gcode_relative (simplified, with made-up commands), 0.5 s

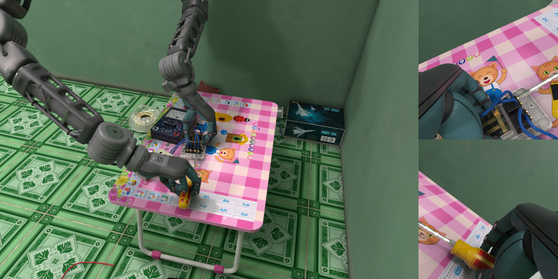R 510 -410 329, 33 14 -93, 87 35 36, 21, tips 16 30 124, 23 66 126, 6 66 125, -11 43 56. L 423 -202 321, -9 -25 -96, -95 -28 16, 35, tips 15 -21 124, 21 -71 125, 4 -71 125, -12 -70 121. Base. Camera 812 -887 924, -36 71 -61, 88 47 3

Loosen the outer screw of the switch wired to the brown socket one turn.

T1 G91 G1 X0.0 Y0.8 Z0.4 A0.8 B-1.9 C0.4 S6.0
T2 G91 G1 X0.0 Y0.0 Z0.0 A0.0 B0.0 C0.0 S19.7
